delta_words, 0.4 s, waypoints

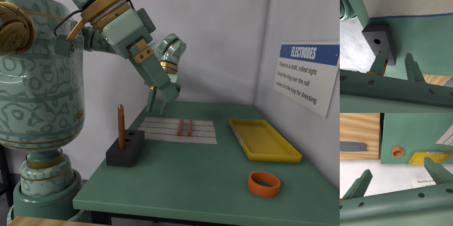R -17 69 378, 55 82 19, -32 -1 95, 110. L -39 207 685, -23 92 -32, 89 7 -44, 39. Base. Camera 1184, 1 30 95, 100 -3 0

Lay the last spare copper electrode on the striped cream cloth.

R right 0 L left 48 up 27 near 68 tipnear 21 cw 9 tipleft 9 open 5 B500500500
